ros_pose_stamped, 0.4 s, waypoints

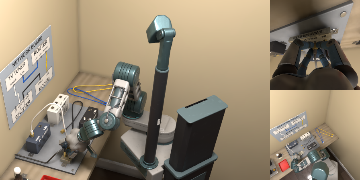R 186 453 62, 55 20 -81, 29 86 41, 14, tips 0 -16 156, 17 0 156, 0 16 157, -15 0 157. Base. Camera -910 912 1312, 64 -47 -61, -55 -83 7
pose: {position: {x: 0.1857, y: 0.4526, z: 0.0621}, orientation: {x: 0.202, y: 0.930, z: 0.166, w: 0.258}}
gripper: {position: 0.0135}
thumb: {thumb_x: 0.0000, thumb_y: -0.0163, thumb_z: 0.1561}
index: {index_x: 0.0166, index_y: 0.0000, index_z: 0.1565}
middle: {middle_x: 0.0000, middle_y: 0.0163, middle_z: 0.1567}
ring: {ring_x: -0.0150, ring_y: 0.0000, ring_z: 0.1569}
base: {forward: 0.0000, left: 0.0000, turn_left: 0.000}

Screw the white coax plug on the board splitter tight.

pose: {position: {x: 0.1848, y: 0.4526, z: 0.0653}, orientation: {x: 0.085, y: 0.948, z: 0.198, w: 0.236}}
gripper: {position: 0.0223}
thumb: {thumb_x: 0.0000, thumb_y: -0.0200, thumb_z: 0.1562}
index: {index_x: 0.0207, index_y: 0.0000, index_z: 0.1567}
middle: {middle_x: 0.0000, middle_y: 0.0203, middle_z: 0.1569}
ring: {ring_x: -0.0187, ring_y: 0.0000, ring_z: 0.1571}
base: {forward: 0.0000, left: 0.0000, turn_left: 0.001}
